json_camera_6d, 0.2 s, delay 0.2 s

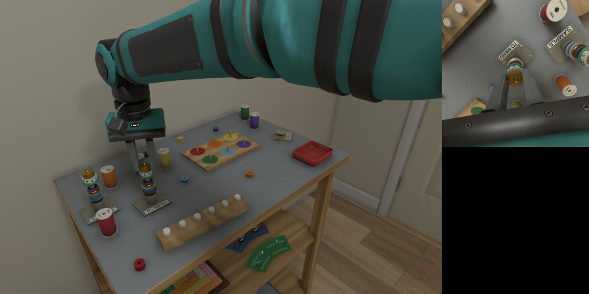R -170 38 631, 3 87 49, -99 10 -12, 24. Camera 456, -3 -87 -50
{"arm": {"position": [-0.170, 0.038, 0.631], "rotation": [0.159, 0.485, -0.860, -0.987, 0.102, -0.125], "gripper": 0.024}}

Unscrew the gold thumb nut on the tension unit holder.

{"arm": {"position": [-0.170, 0.036, 0.631], "rotation": [0.902, 0.194, -0.385, -0.431, 0.461, -0.776], "gripper": 0.014}}
